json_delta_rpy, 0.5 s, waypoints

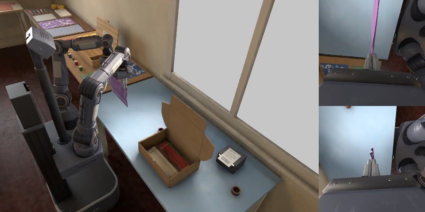R 385 -87 267, 0 0 -100, -100 0 0, 2. L 383 99 267, 0 0 -100, -100 -1 0, 2. Base. Camera -148 -1155 1070, 47 62 -63, 81 -58 3

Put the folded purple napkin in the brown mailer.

{"right": {"position": {"x": 0.3, "y": -1.5, "z": -0.2}, "rotation": {"roll": 0.1, "pitch": 0.0, "yaw": 0.0}}, "left": {"position": {"x": 0.2, "y": -1.5, "z": 0.0}, "rotation": {"roll": 0.1, "pitch": 0.0, "yaw": 0.0}, "grip": 0.03}, "base": {"forward": 1.4, "left": -70.1, "turn_left": 0.1}}
